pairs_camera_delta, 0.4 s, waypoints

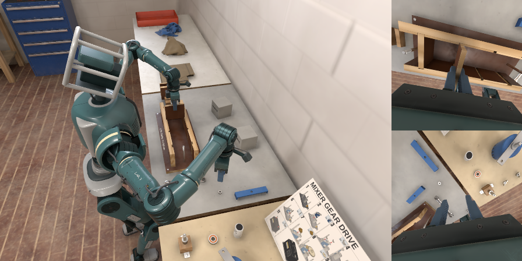R 98 165 962, 0 74 67, -20 66 -72, 42. L -119 -131 1425, -1 73 68, 21 66 -72, 8. Base. Camera 1065, 1 -74 -68

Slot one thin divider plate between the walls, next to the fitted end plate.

R: position x=+0 y=+0 z=+0 | L: position x=+0 y=+32 z=+30 rotation rx=+0.0 ry=+0.2 rz=+0.3 grip=-8 | base forward=+0 left=+0 turn_left=+0.0
